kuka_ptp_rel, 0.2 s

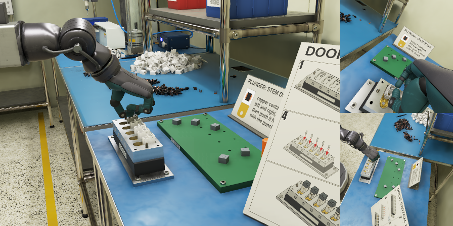R joints 10 90 61 14 -55 -11, 693 -53 72, 0 14 -99, 100 -2 0, 0, tips 18 38 103, 19 55 103, 6 35 84, -8 30 76, -18 32 68. Torso joints 584. Base. Camera 504 -839 368, 31 89 -34, 94 -34 -4

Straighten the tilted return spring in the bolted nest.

PTP_REL {A1 -0.05, A2 0.67, A3 0.8, A4 -0.15, A5 -0.64, A6 0.26}
SET_index({index_x 0.0, index_y -1.3, index_z -0.3})
SET_middle({middle_x 0.2, middle_y -1.2, middle_z -2.3})
SET_ring({ring_x 0.1, ring_y -0.5, ring_z -1.6})
SET_little({little_x 0.3, little_y -0.4, little_z -1.8})
